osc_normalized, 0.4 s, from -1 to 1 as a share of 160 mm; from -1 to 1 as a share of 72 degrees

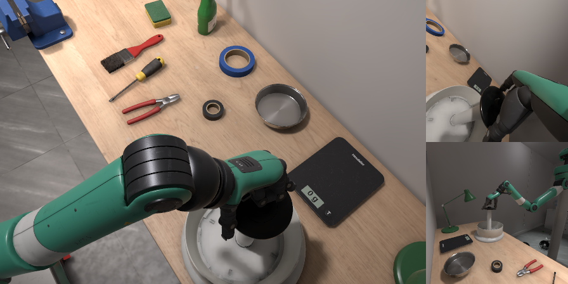R 799 -321 271, 6 -32 -94, 100 0 7, 82, tips 20 -10 153, 22 129 153, 9 56 79. Camera 612 -419 837, 30 38 -87, 82 -58 3

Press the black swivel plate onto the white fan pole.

[0.000, 0.188, 0.112, -0.043, 0.001, 0.000, -0.45, 0.003, -0.020, -0.008, -0.004, 0.019, -0.005, 0.000, -0.014, 0.067]
